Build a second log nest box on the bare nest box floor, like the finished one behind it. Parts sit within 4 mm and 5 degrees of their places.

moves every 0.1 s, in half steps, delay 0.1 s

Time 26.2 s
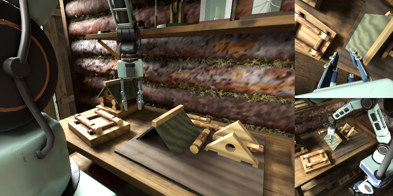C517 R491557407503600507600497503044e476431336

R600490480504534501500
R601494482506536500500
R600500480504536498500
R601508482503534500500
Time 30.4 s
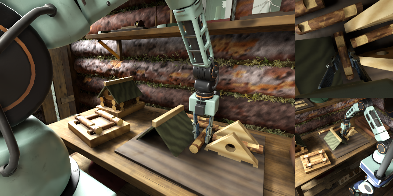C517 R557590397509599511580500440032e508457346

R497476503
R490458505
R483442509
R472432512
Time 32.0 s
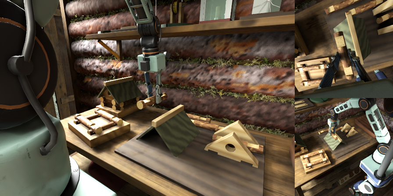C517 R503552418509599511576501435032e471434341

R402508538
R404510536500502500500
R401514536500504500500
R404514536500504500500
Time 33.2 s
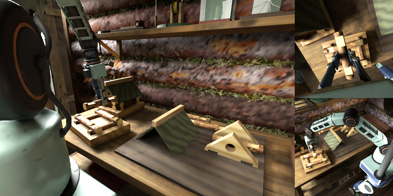C517 R438565443510599510571500429032e440453358

R433524525
R450520519
R467520513
R479516508
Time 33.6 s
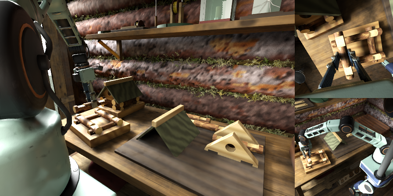C517 R428569447510599510571500429032e435462362

R490510505
R496506502
hold
hold
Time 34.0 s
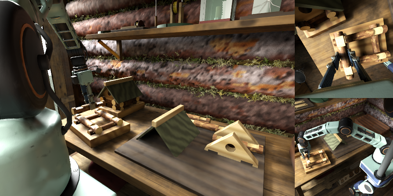C517 R427570448510599510571500429032e434463362

hold
R501508501
R503514503499500499500
R500516503
R500512503500500497500
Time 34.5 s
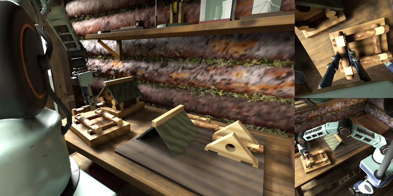C517 R427573448510599510571499429032e434465363

R500514500
R500516500
R500516500
R500514500
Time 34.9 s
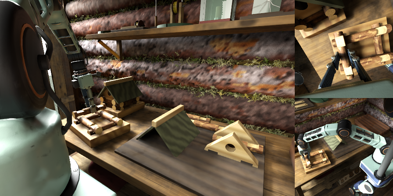C517 R427576448512599510571499429032e433467364

R500512500
R500510500
R500510500
R500512500
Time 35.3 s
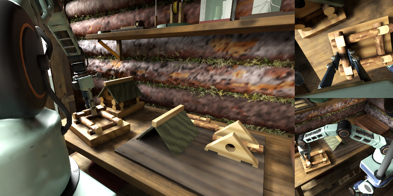C517 R427577448511599510571499429032e433468365

hold
hold
hold
R500502500
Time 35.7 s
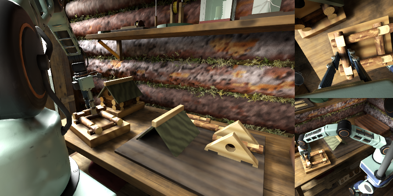C517 R427577448511599510571499429032e433468365

R499496499
R499494499
R500496497
R501504499
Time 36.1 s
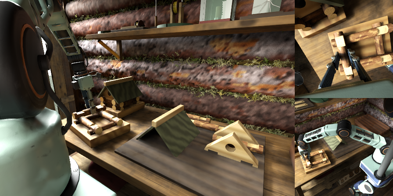C517 R427577448511599510571499429032e433467364

R500510500
R500510500
R500506500
R500502500
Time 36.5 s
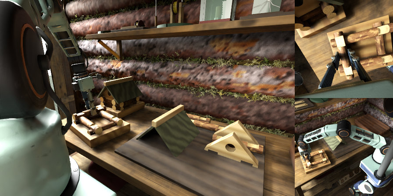C517 R427578448511599510571499429032e433468365

hold
hold
R500502500499500501510
R500502500499500501507
hold
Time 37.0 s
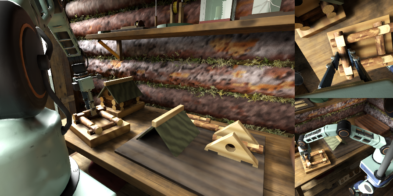C517 R427579448511599509571499429042e433469365

hold
R500492500
R501476501
R506460500501502499500
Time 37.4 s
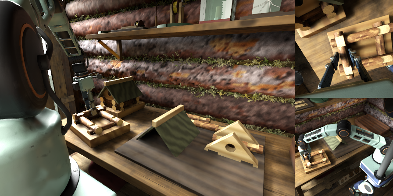C517 R427576448511599509571499429039e433467364

R515450495501506499500
R538446489500512500500
R567448480501522501500
R587458471501528501500
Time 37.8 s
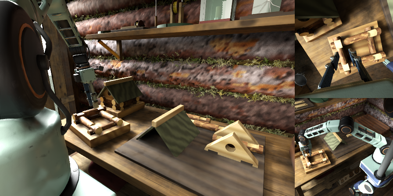C517 R435565446512599510563500423039e437458360

R594466467503528500500
R601474465503530500500
R601480465503530500500
R601484465503530500500
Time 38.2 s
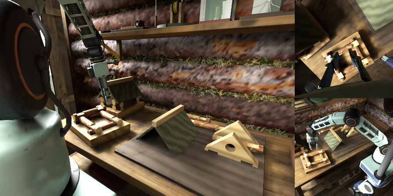C517 R457559438513599510545503411039e444447354

R602486463503530500500
R602488463503528500500
R602490463503528500500
R599492464503530500500
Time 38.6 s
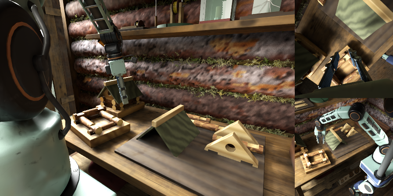C517 R482556428515598509521506402039e452441350

R602494463503530500500
R602494463503528500500
R603496462503528500500e527494495
R600498462504528498500e527498498
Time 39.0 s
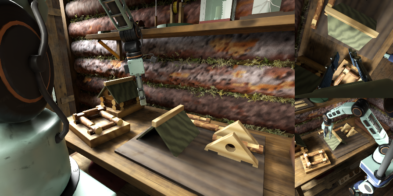C517 R502555421516598509502508400039e459439348

R599502464504526498500
R602504463504526498500
R600506462503528500500
R602508461503528500500
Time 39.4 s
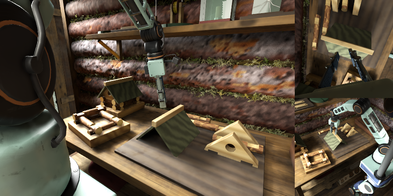C517 R523556412518598508481511402039e468439348

R600510462504526498500
R600514462504524498500
R600518462506522500500
R598520462506520500500
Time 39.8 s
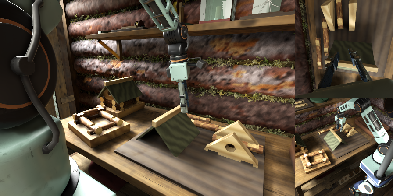C517 R546559404520598508463514408039e478442348

R597524459504520498500
R593528461504518498500
R590532461504514498500
R581532463501508499500
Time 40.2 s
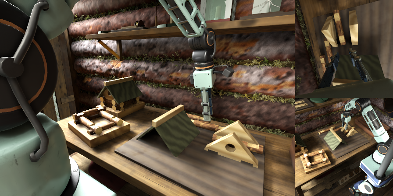C517 R566565395521597508451517414039e491447349

R564530469501504499500
R549528477
R536526482
R521520489
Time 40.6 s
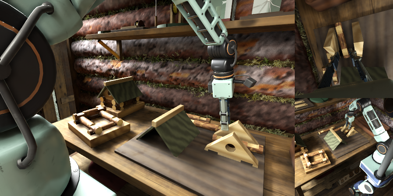C517 R578572389521597508450518415039e500452348

R510512495
R504504498
R501502499
hold
